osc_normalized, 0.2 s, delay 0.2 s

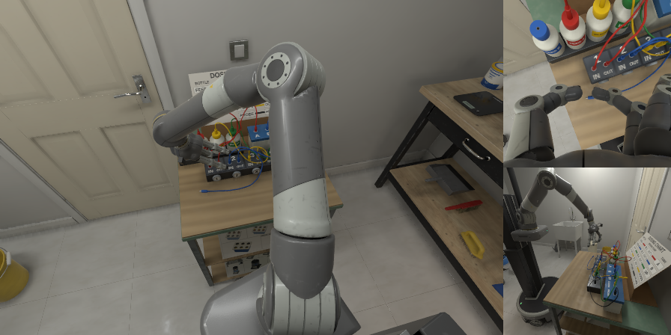R 685 12 953, 36 -26 -89, -60 -80 -1, 15, tips 0 -20 158, 30 123 159, 0 18 160, -30 121 160. Base. Head -28 50. Camera 8 121 1665, 57 -30 -77, -46 -89 0

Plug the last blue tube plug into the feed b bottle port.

[-0.097, 0.016, -0.076, 0.196, 0.126, -0.348, 0.81, 0.000, 0.000, 0.000, 0.000, 0.000, 0.000, 0.000, 0.000, 0.000, 0.000, 0.000, 0.000, 0.000, 0.000, 0.000, 0.000, 0.000]
